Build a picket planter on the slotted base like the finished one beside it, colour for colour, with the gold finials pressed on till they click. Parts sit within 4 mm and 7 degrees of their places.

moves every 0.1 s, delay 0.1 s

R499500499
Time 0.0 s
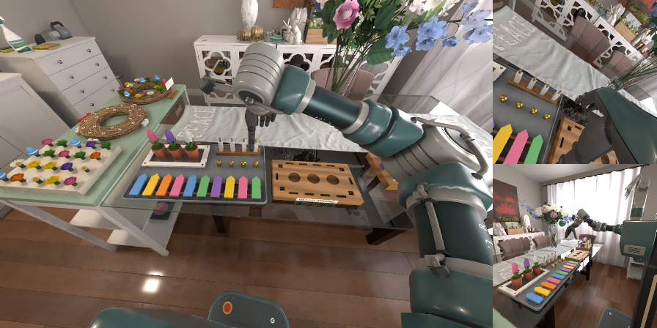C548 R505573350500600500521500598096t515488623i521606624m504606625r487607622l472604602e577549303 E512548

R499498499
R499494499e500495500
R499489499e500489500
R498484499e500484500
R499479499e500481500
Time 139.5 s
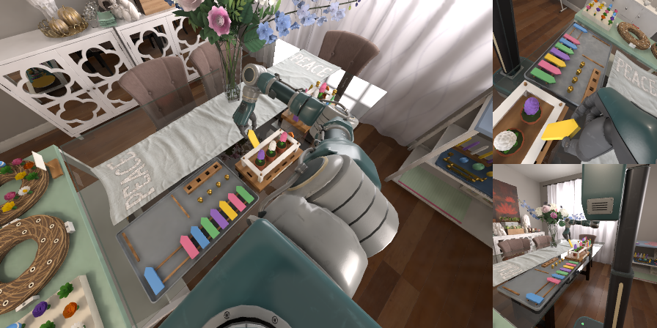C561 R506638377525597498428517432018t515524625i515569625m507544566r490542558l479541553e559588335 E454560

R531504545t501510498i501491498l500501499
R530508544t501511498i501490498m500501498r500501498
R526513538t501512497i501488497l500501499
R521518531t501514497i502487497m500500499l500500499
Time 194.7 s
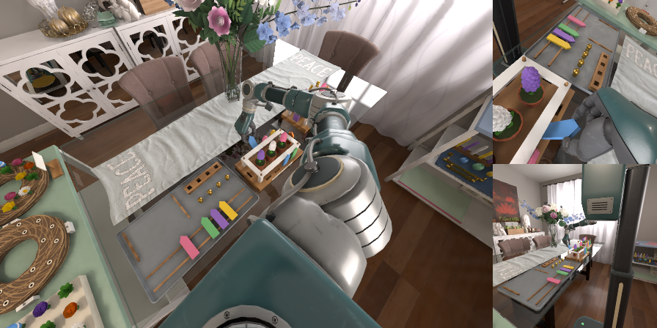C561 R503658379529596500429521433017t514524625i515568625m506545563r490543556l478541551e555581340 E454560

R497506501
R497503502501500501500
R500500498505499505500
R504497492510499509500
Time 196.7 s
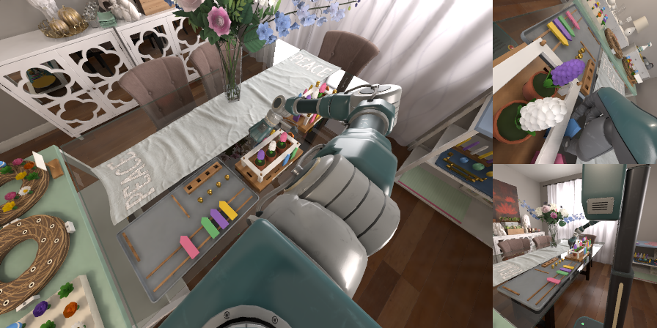C561 R511663375484597519424500435017t515525624i516569625m506545563r490543556l478541551e576570332 E454560

Rt500499500i500501500
R500500499499500499500t500499500i500501500
R500500499499500499500t500498500i500502500
R499498499499500499500t500497500i500502500
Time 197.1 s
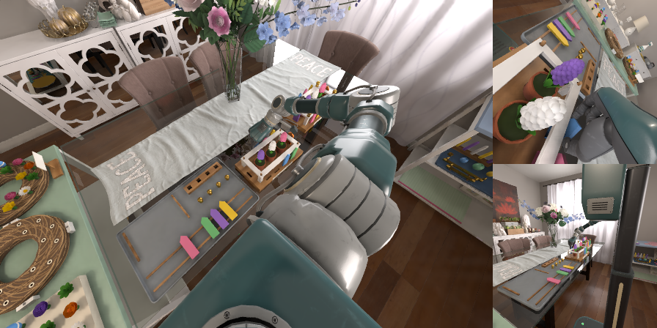C561 R511663376485597517424500435020t515523624i515571625m506545563r490543556l478541551e576571332 E454560

R499491498499500499500
R499482496499500499500m500499502r500499502l500499502
R494477489498500498500m500499506r500498504l500499503
R488478479495499496500m500498507r500497505
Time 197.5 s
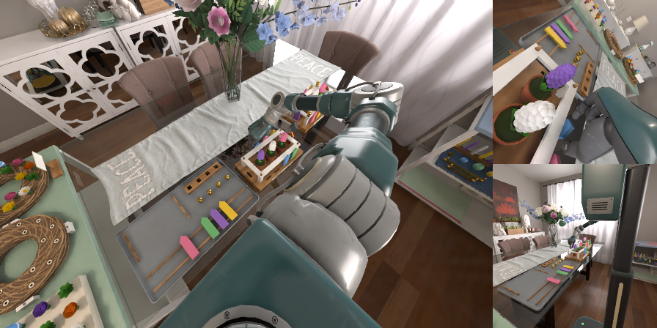C561 R510657374487598515424500435022t515521624i515572625m506544565r490542557l478541553e577567332 E454560

R479487466493499493500m500499507r500499506l501499505
R474497458492499492500m500500506e494503504
R471504452491499492500r500500504l500500503
R471506453491499492500l500500502
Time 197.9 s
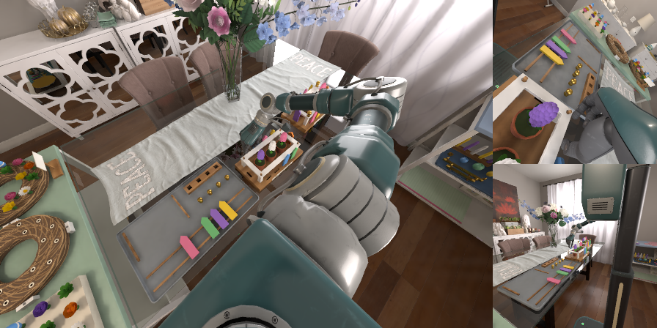C561 R502655360496600506425501434022t515520624i515572625m506543573r490541563l479540557e576566333 E454560

R472510452490499492500r500500502l500500502
R472511453490499492500r500500502
R472513453491499492500
R471513454491498492500
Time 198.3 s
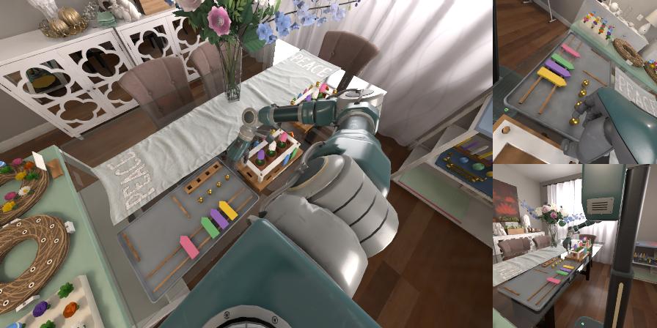C561 R489660338509599490426500433022t515520624i515572625m506543574r490541566l478540559e568578335 E454560

R472514454491498492500
R473515456491499492500
R476515459492499493500
R479515463493499493500e474522499
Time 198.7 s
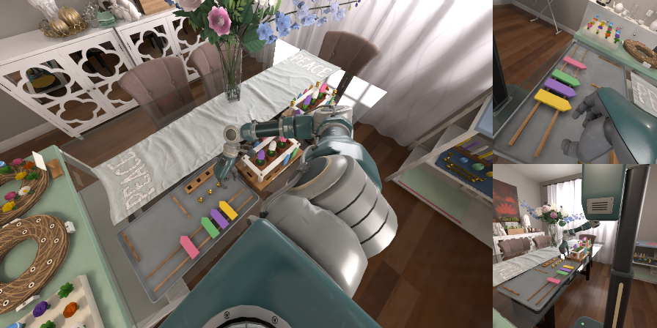C561 R478666320521595478428500431022t515520624i515572625m506543574r490541566l478540559e557590335 E454560

R482514469494499494500
R484513474495500495500
R488512479496500497500
R491511484497500498500
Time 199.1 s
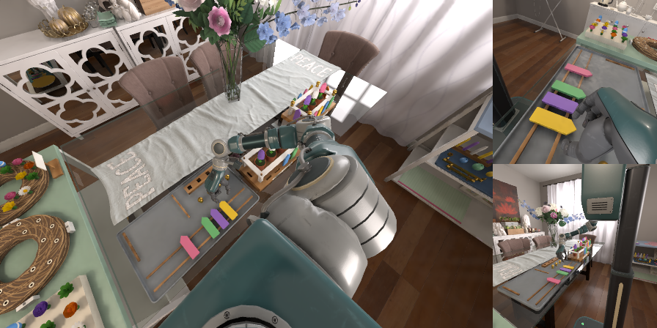C561 R472672309528592471428500430022t515520624i515572625m506543574r490541566l478540559e548598334 E454560

R495507491
R498502496499500499500
hold
hold
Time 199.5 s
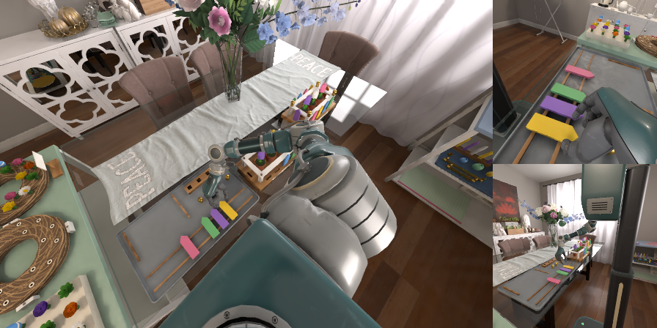C561 R471673307529590469428499430022t515520624i515572625m506543574r490541566l478540559e546600333 E454560

hold
hold
R500500500
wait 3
Re502503497
Re504511490
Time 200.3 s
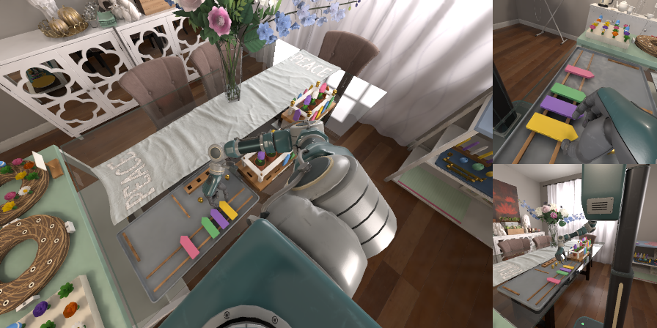C561 R471673307529590469428499430022t515520624i515572625m506543574r490541566l478540559e546600333 E454560

Re505518484
Re504522480
R500500498e503522478
Re501522477
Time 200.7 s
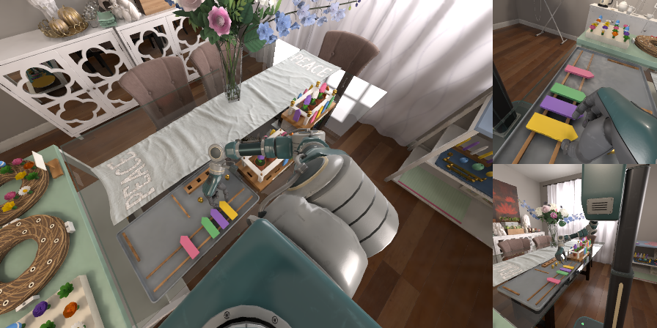C561 R471673307529590469428499430022t515520624i515572625m506543574r490541566l478540559e548606327 E454560

Re499522476
Re497522475
Re495521474
Re493521473
